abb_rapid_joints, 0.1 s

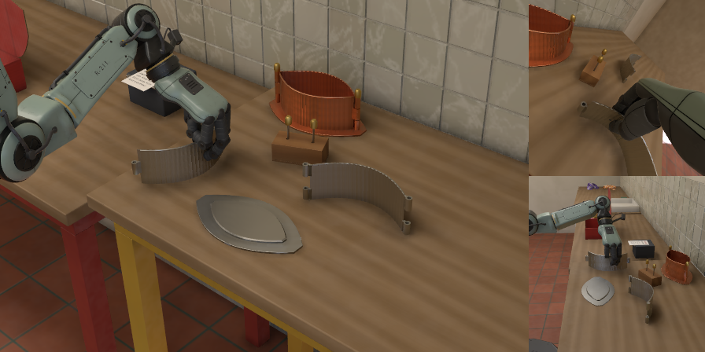R joints -34 5 102 -38 -103 79, 506 137 52, 0 0 -100, 57 -82 0, 0, tips 20 47 148, 30 64 150, 8 62 150, -13 50 70. Torso joints 768. Camera 45 -1173 928, 33 76 -56, 91 -42 -3
MoveAbsJ [-33.8,4.8,101.7,-38.2,-102.7,79.1], vmax, fine, tool0;
g_MoveTo 0.0;
Set_thumb [19.8,47.4,148.1];
Set_index [30.0,63.6,149.6];
Set_middle [8.4,62.4,149.6];
Set_ring [-13.3,49.7,70.2];
Set_torso [768.4];

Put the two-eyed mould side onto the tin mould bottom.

MoveAbsJ [-33.7,5.3,103.7,-38.6,-104.6,77.5], vmax, fine, tool0;
Set_thumb [21.7,67.1,140.3];
Set_index [28.2,54.9,145.3];
Set_middle [7.1,51.8,144.1];
Set_ring [-13.2,49.9,68.6];
